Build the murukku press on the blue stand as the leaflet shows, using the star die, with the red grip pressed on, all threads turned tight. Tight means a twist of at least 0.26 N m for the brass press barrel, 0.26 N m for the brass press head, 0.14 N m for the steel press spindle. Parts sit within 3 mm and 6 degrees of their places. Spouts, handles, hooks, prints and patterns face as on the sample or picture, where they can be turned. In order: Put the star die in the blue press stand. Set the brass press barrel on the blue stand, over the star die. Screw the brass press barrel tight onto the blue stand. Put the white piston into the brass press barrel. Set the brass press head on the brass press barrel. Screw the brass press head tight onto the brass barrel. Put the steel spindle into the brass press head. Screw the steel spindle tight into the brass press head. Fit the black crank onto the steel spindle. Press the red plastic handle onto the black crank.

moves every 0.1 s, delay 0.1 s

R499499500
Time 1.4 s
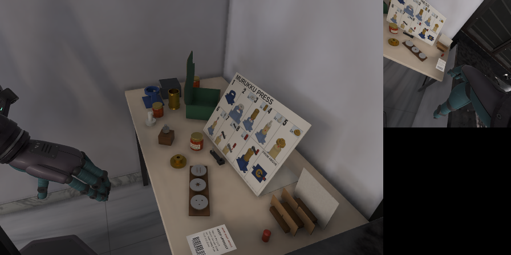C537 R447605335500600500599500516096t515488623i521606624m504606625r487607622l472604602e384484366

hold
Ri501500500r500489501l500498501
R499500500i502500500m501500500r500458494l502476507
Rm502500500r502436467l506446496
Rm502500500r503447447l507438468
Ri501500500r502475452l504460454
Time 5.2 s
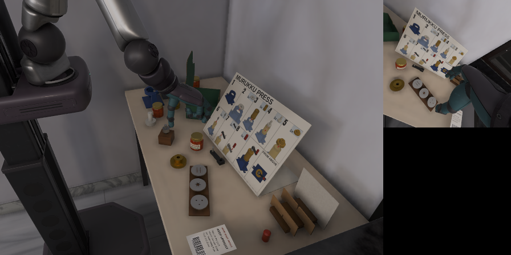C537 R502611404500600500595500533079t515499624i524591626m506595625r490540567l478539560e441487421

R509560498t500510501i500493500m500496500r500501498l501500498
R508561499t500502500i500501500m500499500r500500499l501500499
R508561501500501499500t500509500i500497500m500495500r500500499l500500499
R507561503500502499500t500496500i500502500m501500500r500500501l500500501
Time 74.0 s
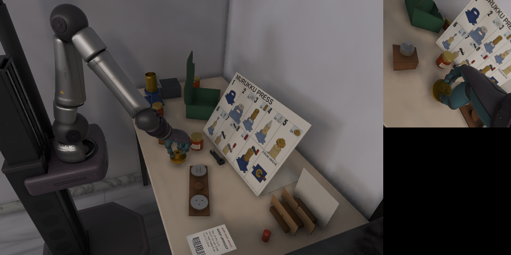C537 R492672440501600500582500557028t515525624i523569625m506568625r490542557l479541552e419554441

R487462522500470501500t501523493r500501499
R485461528500468500500
R484461531500468501500
R484462536500468500500
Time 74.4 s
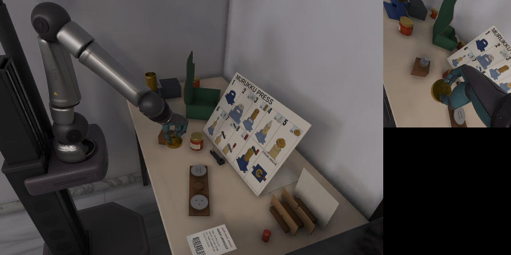C537 R488659448500600500556500583028t515525624i523569625m506568625r490542556l478541551e409552437

R483462539500468501500
R482463543501467500500
R482464546501468501500
R482465549501468500500
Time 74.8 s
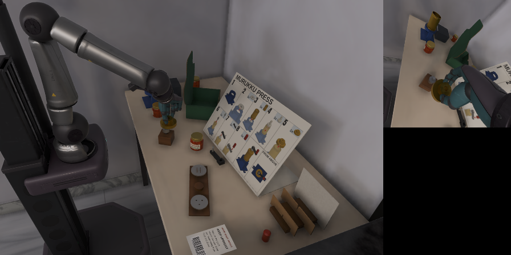C537 R482647460500600500525500597028t514525624i523569625m506568625r490542556l478541551e403552434

R481466551500468500500
R481469553500468500500
R481471554500468501500
R481473555501469501500
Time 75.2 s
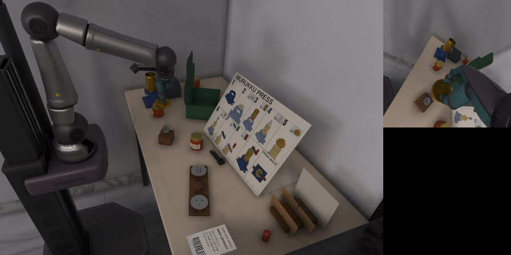C537 R475634480500600499481501598028t514525624i523569625m506568625r490542556l478541551e404552434

R481475556501469501500
R481478557501469500500
R481481558500468500500
R481485559501468500500e523509537
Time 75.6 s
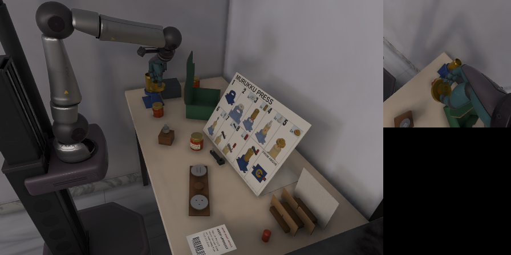C537 R470627498500600500450500586028t514525624i523569625m506568625r490542556l478541551e410553441

R481488560501468501500
R481492559501468501500
R482495558500468500500
R483500557500468500500
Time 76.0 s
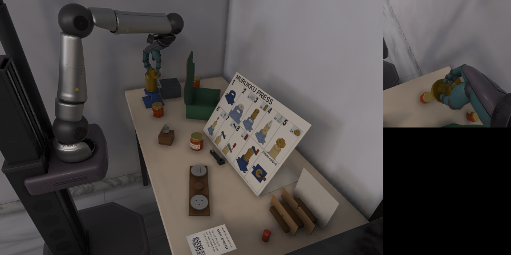C537 R462622522499600500417500556028t514525624i523569625m506568625r490542556l478541551e418556455

R484505556501468500500
R485511555501468500500
R486516552501469500500e521540555
R487522547500471500500e518543553
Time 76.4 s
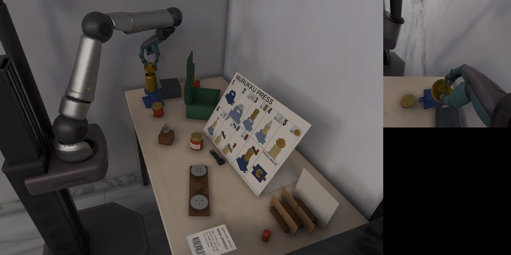C537 R457625542500600500402500520028t514525624i523569625m506568625r490542556l478541551e427566471

R489526540500473500500e514544548
R492525529501479500500
R495521518501486500500
R497512508
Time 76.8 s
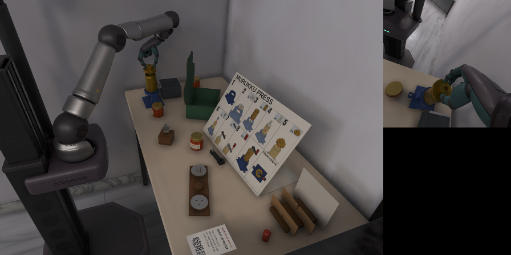C537 R454634556500600500401500490028t514525624i523569625m506568625r490542556l478541551e433580488

R499505502
hold
hold
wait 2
R499498497
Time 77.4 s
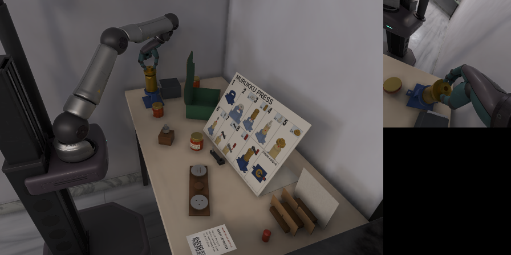C537 R454636557500600500401500486028t514525624i523569625m506568625r490542556l478541551e433583491

hold
hold
hold
hold
R500502498
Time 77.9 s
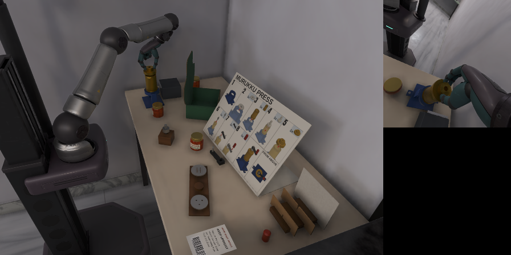C537 R454636557500600500401500486028t514525624i523569625m506568625r490542556l478541551e433583491

R500506498
R500509499
R500509499
R500506499
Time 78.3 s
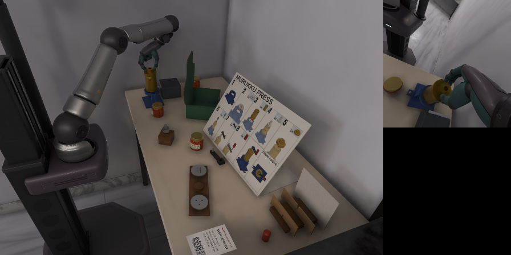C537 R454638557500600500401500486028t514525624i523569625m506568625r490542556l478541551e433583491

hold
hold
R499500498500524500500
R498500499500549500500t501520494i499488497m500491497r500501500
